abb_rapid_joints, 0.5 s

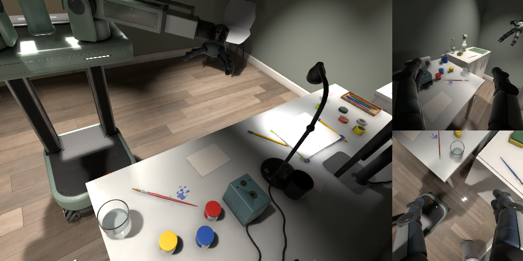R joints 13 110 7 21 -95 37, 517 -186 1075, 32 30 -90, 70 -71 1, 126, tips 0 -75 146, 12 74 147, -12 74 147. L joints 57 83 102 84 -104 -6, 498 424 1070, 67 -74 -7, -74 -67 3, 126, tips 0 75 145, 12 -74 147, -12 -74 147. Torso joints 637. Camera 999 3 1392, -55 46 -70, 54 83 12
T_ROB_R: MoveAbsJ [12.9,110.4,6.6,21.2,-94.9,37.2], vmax, fine, tool0;
T_ROB_R: g_MoveTo 126.1;
T_ROB_R: Set_thumb [0.0,-74.9,145.6];
T_ROB_R: Set_index [11.5,73.6,146.7];
T_ROB_R: Set_middle [-11.5,73.6,146.7];
T_ROB_L: MoveAbsJ [56.8,83.5,102.4,84.3,-104.1,-6.2], vmax, fine, tool0;
T_ROB_L: g_MoveTo 126.1;
T_ROB_L: Set_thumb [0.0,75.2,145.4];
T_ROB_L: Set_index [11.5,-74.1,146.5];
T_ROB_L: Set_middle [-11.5,-74.1,146.5];
Set_torso [637.1];

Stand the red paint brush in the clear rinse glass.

T_ROB_R: MoveAbsJ [13.0,110.0,5.3,21.2,-94.5,37.0], vmax, fine, tool0;
T_ROB_L: MoveAbsJ [56.8,83.1,102.5,84.1,-104.1,-6.6], vmax, fine, tool0;
Set_torso [584.6];
